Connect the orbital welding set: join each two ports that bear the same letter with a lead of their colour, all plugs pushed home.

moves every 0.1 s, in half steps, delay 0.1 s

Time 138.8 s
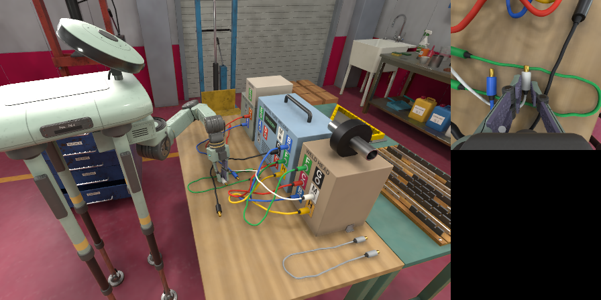C535 R498677451513597478414500449016e458641546

R500450500500494500500
R498424501500480500500
R500406500501464502500
R508394500501448502500
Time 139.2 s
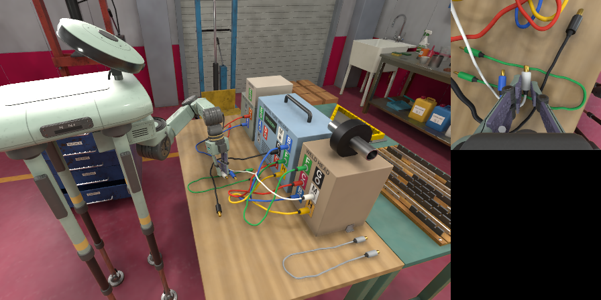C535 R498662451516597480422500437016e459630544

R523394500501438502500e493384475
R551410505501436502500
R579426510501436502500
R597444514501438502500e530440459
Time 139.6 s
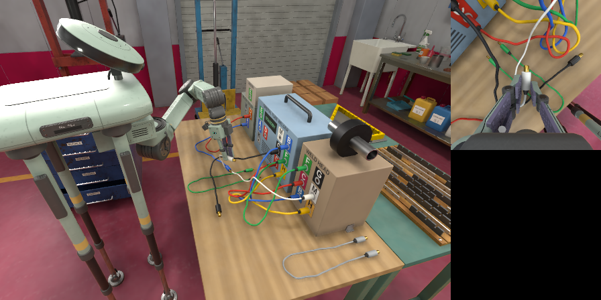C535 R507643452521597489456499410016e459609538

R603450514502436499500e544454455
R603454514502438499500e556472454
R605454513502438499500e557476452
R599460515500446500500e547472450
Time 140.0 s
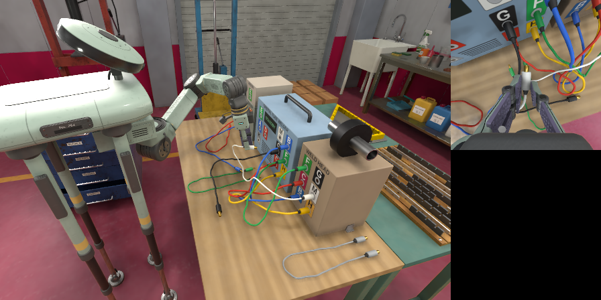C535 R529633455522597500500500400016e470601528

R591466515501452498500e535468453
R570480512501468498500
R548494510501484498500e526504481
R527502507499494498500e519514493
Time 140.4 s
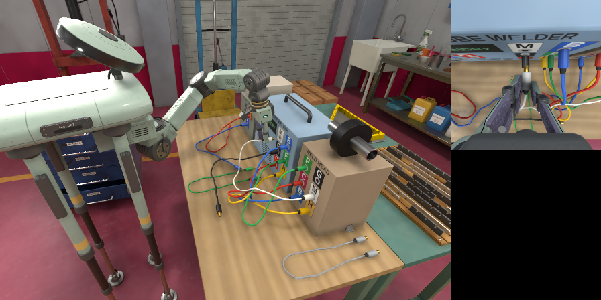C535 R544628457522597506525500403016e477597520

R511502503
R502500501500500500500
hold
hold
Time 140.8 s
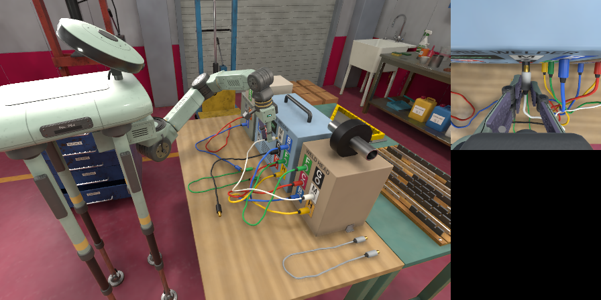C535 R545628457522597505526500403016e478599520

hold
hold
hold
hold
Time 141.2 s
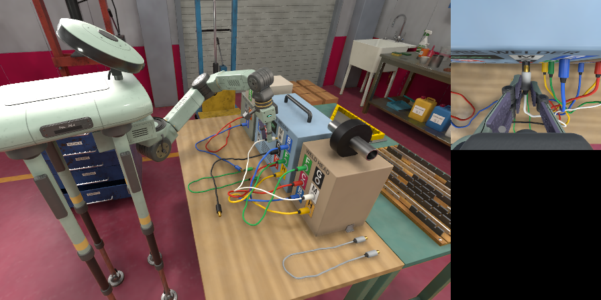C535 R545628457522597505525500403016e478599520

hold
hold
hold
hold
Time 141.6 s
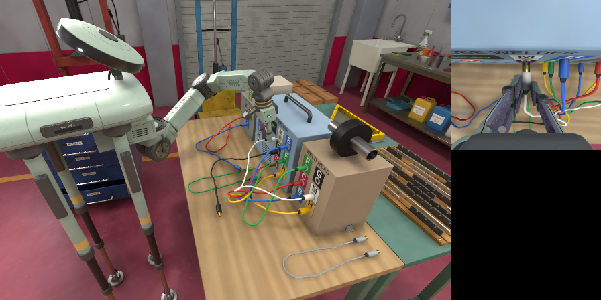C535 R545628457522597505525500403016e478599520

hold
hold
hold
hold
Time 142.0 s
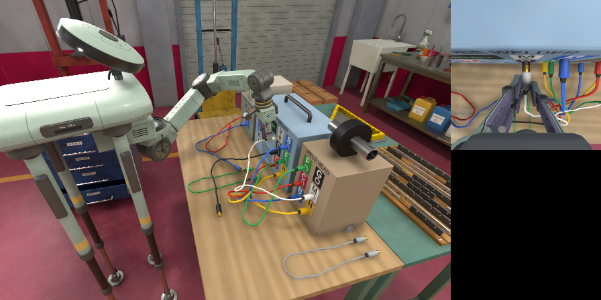C535 R545628457522597505525500403016e478599520

hold
R502500499
R513500503500498500500
R524500506
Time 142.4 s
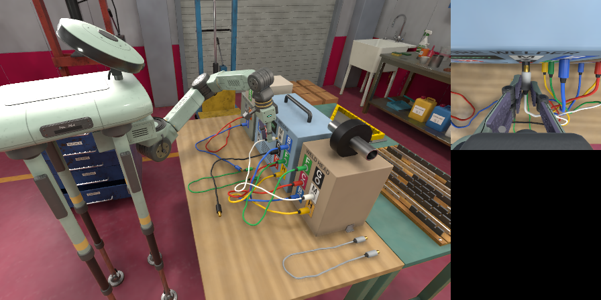C535 R546628458522597506526500403016e478599520

R529500509501498498500
R532500510503500495500
R534500510502500493500
R534500512502498491500
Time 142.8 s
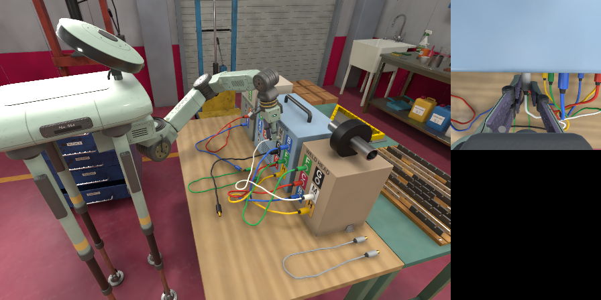C535 R551628459522597506526501403016e480599518

R530502511
R525504510
R514502505499498496500
R502500501498498499500
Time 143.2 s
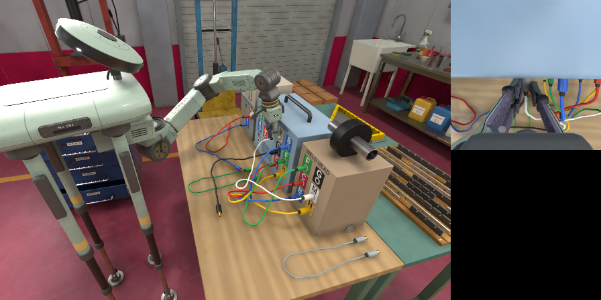C535 R551628459522597506526501403016e481599518

R500500500498498501500
hold
hold
R502502501500500500511
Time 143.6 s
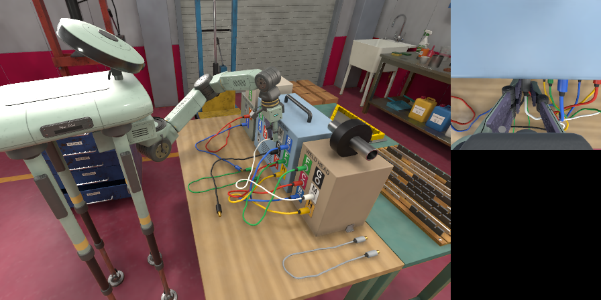C535 R551628459522597506526500404016e481599518

hold
hold
hold
R498494499500500500511
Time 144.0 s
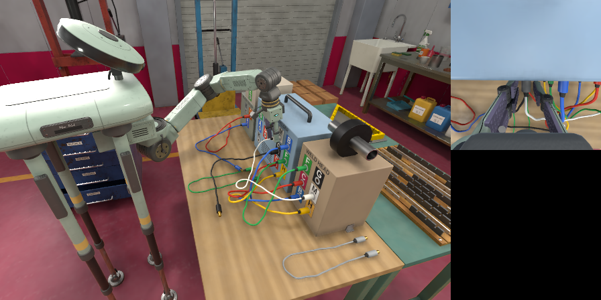C535 R552628459522597506526500404027e481599518

R493478498
R484458494500502500500
R465456476499518498500
R445466457501536498500
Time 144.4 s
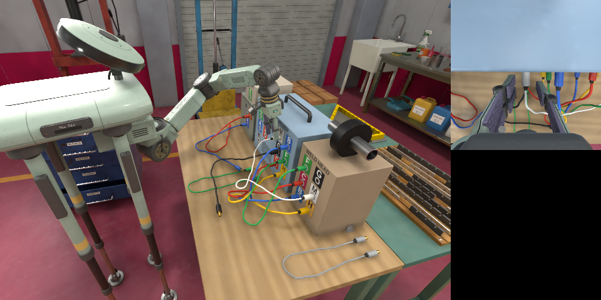C535 R548622457522597505522499402039e479596517

R428488439502548499500
R419510430500552500500
R416524427500554500500
R414528428500556500500
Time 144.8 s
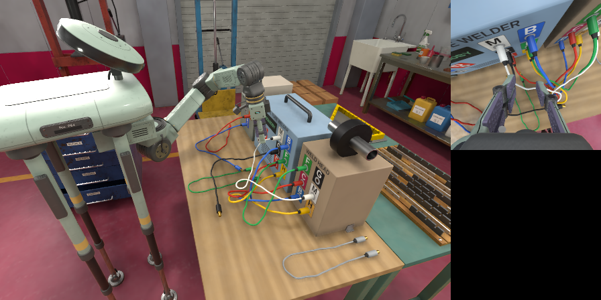C535 R532622443524597497486500401039e479599519

R416530427500556500500
R416532425499556502500
R416532427499556502500
R416532425498556501500
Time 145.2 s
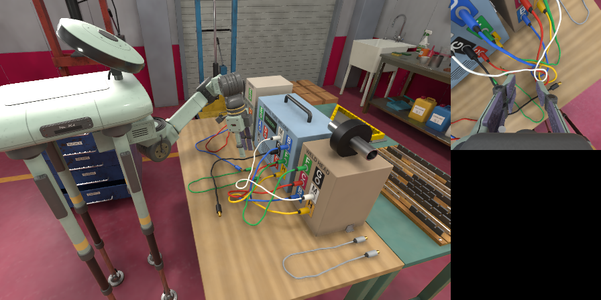C535 R515628428521597488449501414039e485603517

R416536427498558501500
R421544430498558501500
R432564439498558501500
R450584453498558501500
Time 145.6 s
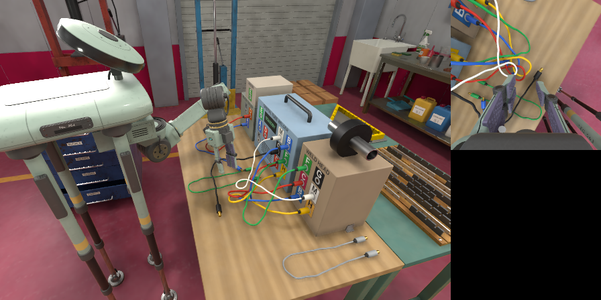C535 R499638414516597480419501442039e493610511

R469600471499556502500e535578493
R484610486501554502500e526586505
R495604495498546501500
R499594498498536501500
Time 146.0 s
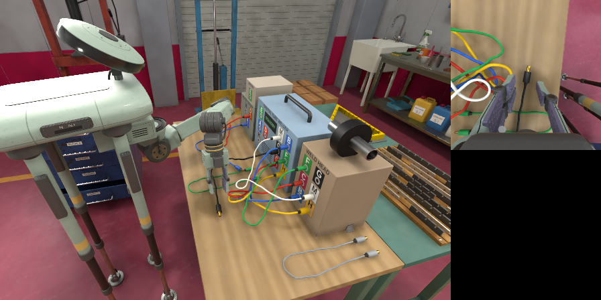C535 R495659410506597475403500476039e499627511

R501574502500522500500
R501550502500510500500
R500526500
hold
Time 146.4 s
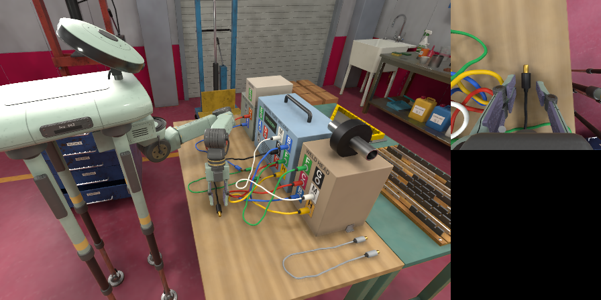C535 R495671410503597474401500487039e500636513

hold
hold
hold
R500514500
R498528501
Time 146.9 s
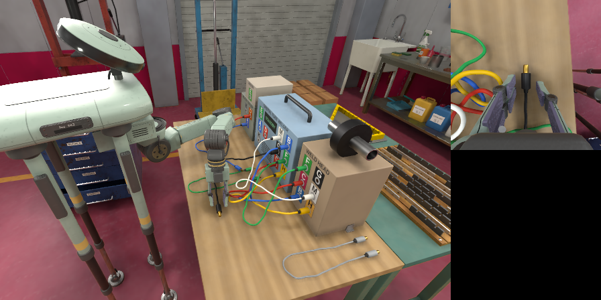C535 R495672410504597474401500486039e500636513

R498532499
R499528498
R498516501
hold
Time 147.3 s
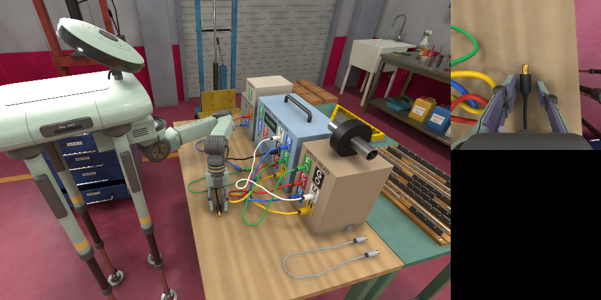C535 R494677410504597474401500486039e499639513

hold
R500504500500498500461
hold
hold
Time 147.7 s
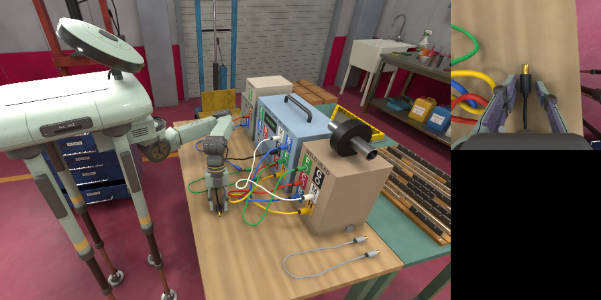C535 R495677410505597474401501485033e499639513

hold
hold
hold
hold
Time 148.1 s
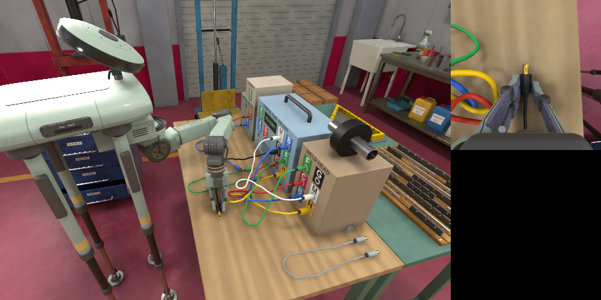C535 R495677410505597474401501485021e499639513

hold
hold
hold
R498482501
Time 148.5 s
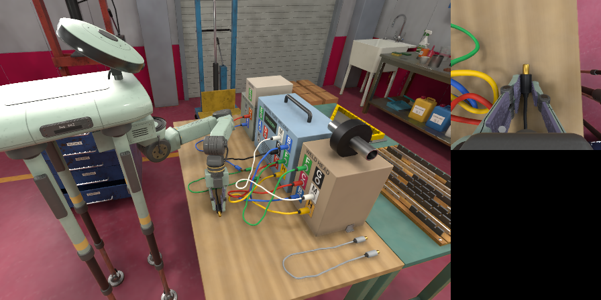C535 R495677410505597474401501485020e499639513

R498456501501496502500
R504428499500484500500
R507408496500470500500
R509396495500458500500
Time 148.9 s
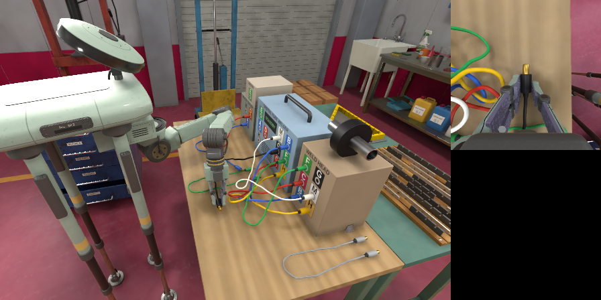C535 R495664410507597475403500474020e499629512

R511396493500452500500
R514394492500448500500
R523394492500444500500
R543408484500442500500
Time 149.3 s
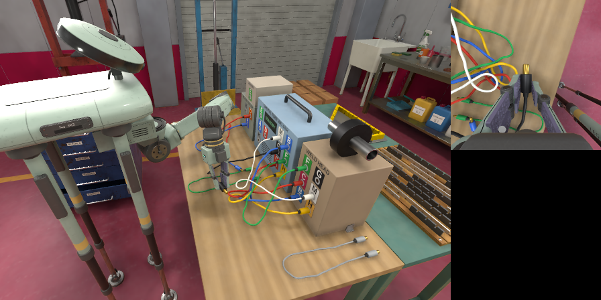C535 R498642408516597479419500441020e497610507

R565426479500440500500
R584450473500442500500e509464448
R596464470499444498500e519480441
R603474466499446498500e518480437
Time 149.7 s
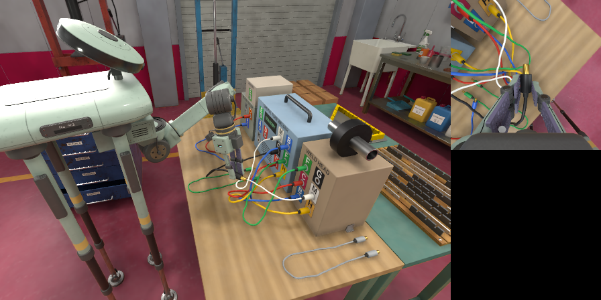C535 R514630403522597487450500413020e497600496

R603474466499448498500e521490432
R601478467499448498500e522496428
R603484468499448498500
R603492468501448496500
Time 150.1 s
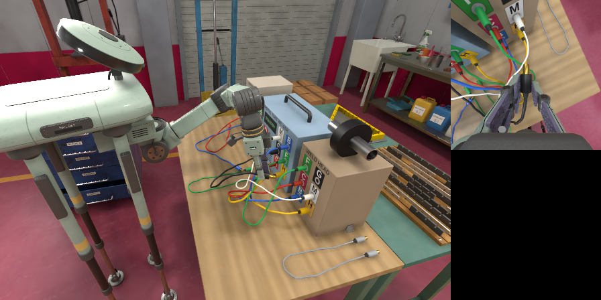C535 R536625397524597497486500401020e501597481

R603500468499448496500
R598514472499452498500
R587524477499460498500
R567524488501474498500
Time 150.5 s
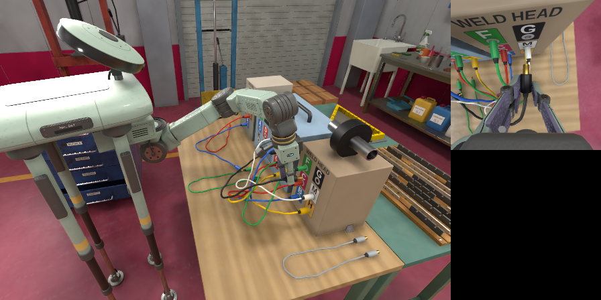C535 R555626391525597505520500402020e503597465

R549518497499488498500
R526510503
R509504502499500498500
hold
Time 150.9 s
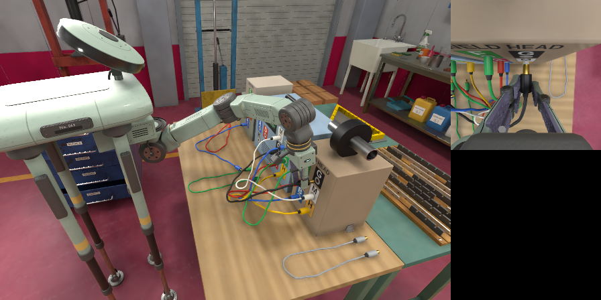C535 R562628391525597506525500403020e504598462

hold
hold
R511502503501498502500
R524504504
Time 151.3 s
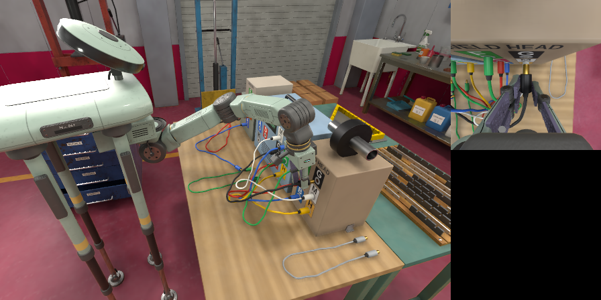C535 R562628391525597507526500403020e504599461

R529504507500498500500
R529502507
R529500509501500496500
R532504510501500496500
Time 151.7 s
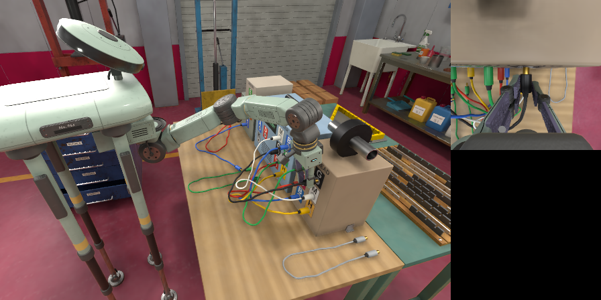C535 R568629392525596507526500404020e505600459

R530504513502500493500
R535504514
R528504513500498494500
R526502512
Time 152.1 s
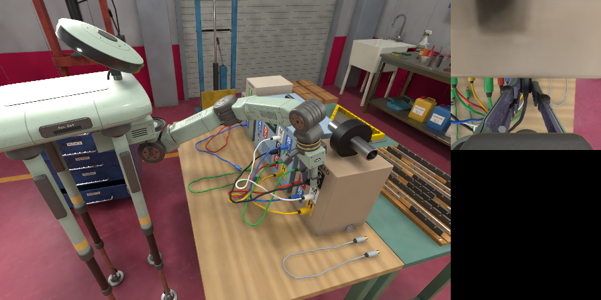C535 R569629393526596507526500403020e505600458

R516502506499498498500
R504500501498498501500
R504500499
R504502501500500500500
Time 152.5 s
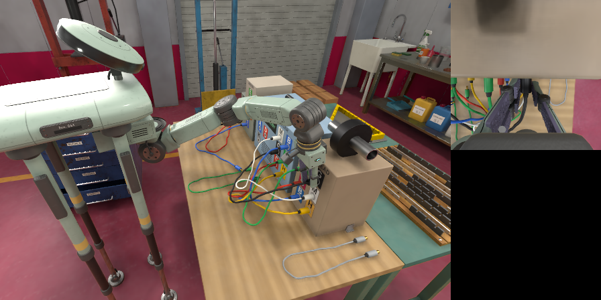C535 R569629393525596507526500404020e505600458

R504502501
hold
hold
R504502501500500500511
hold
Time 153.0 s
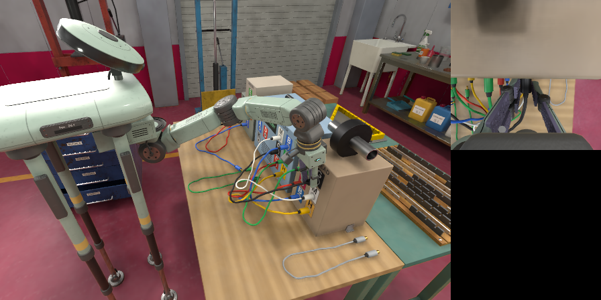C535 R569629393525596507526500403022e505600458

hold
hold
R496488501500500500507
R489468497
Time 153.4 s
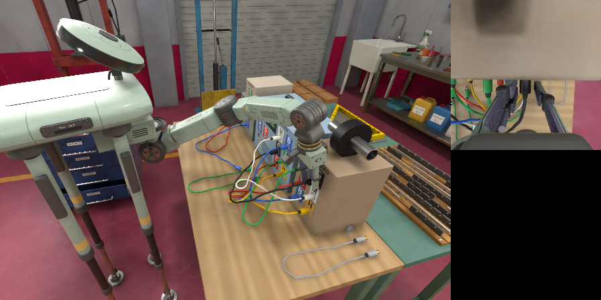C535 R569628393525597507526500404035e505600458

R470460481501500496500
R447470458502500493500
R432482439503500489500
R426492433503500489500
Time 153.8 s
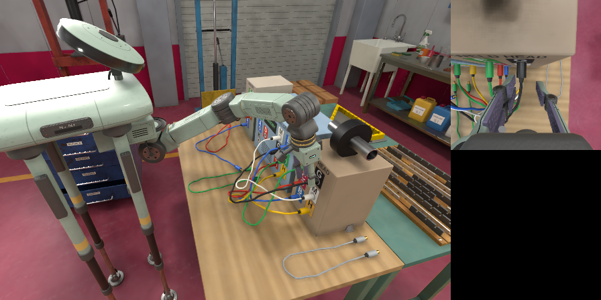C535 R560622385530595508526500404038e502595455

R424500433503502489500
R427502435503502489500e496500468
R438502444501500489500e503512466
R456502458500500494500
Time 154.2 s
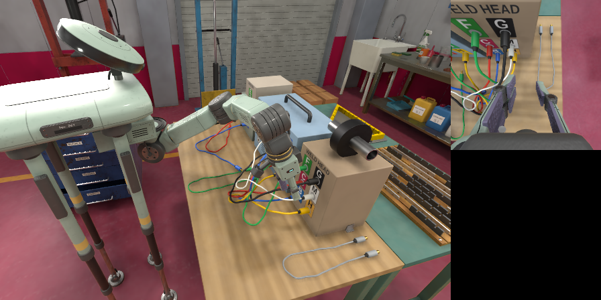C535 R545622372538592510526500403038e501595449

R473500476501500498500
hold
R498500499
hold
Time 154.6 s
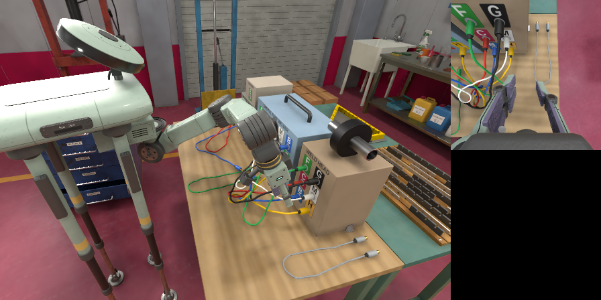C535 R542622369539591511526500403038e501595446

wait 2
R501500502
B500499500
R499500502
R499500502 B499498500
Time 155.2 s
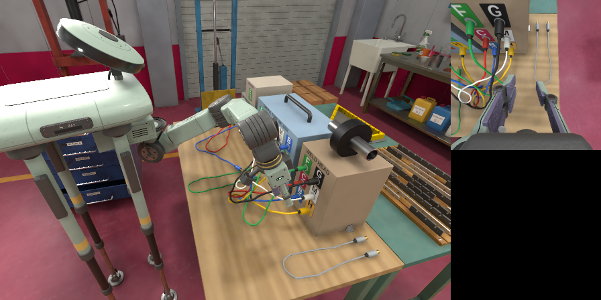C535 R542622369539591511526500403038e501595446

R499500504
R500500506 B499497500
R500500506 B499497500
R500500506 B499497500
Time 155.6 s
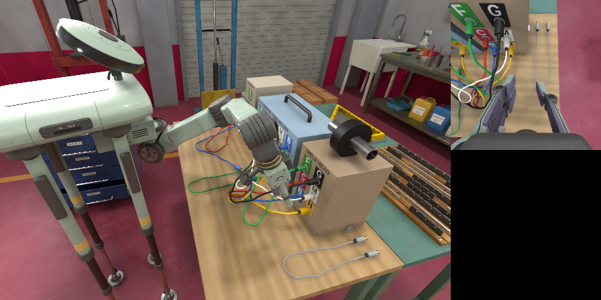C535 R542622369539591511526500403038e501594446

R498500507 B498497500
R499498511 B498496500
R499500511 B498495500
R498500509 B498495500
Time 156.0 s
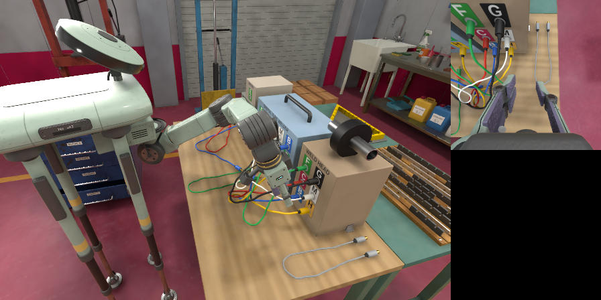C535 R542622369539591511526500403038e501594447

R499500511 B498495500
R497500511 B498494500
R497500513 B498494500
R500500515 B497494500
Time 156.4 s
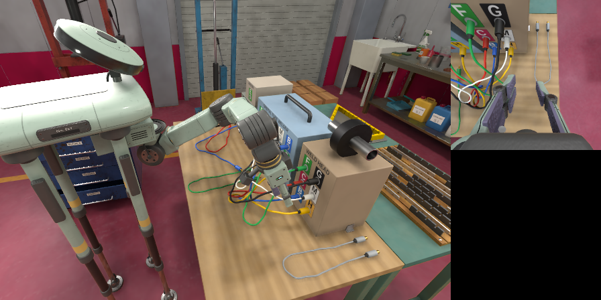C535 R542622369539591511526500403038e502594447

R500500515 B497493500
R498500515 B497493500
R498500517 B497492500
R498500517 B497492500
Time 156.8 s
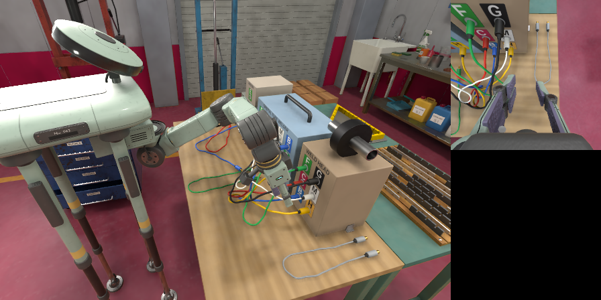C535 R542622369539591511526500403038e502594447

R496500518 B497492501
R497502519500500500500 B497491501
R497500519 B496491500
R497500519 B496490500
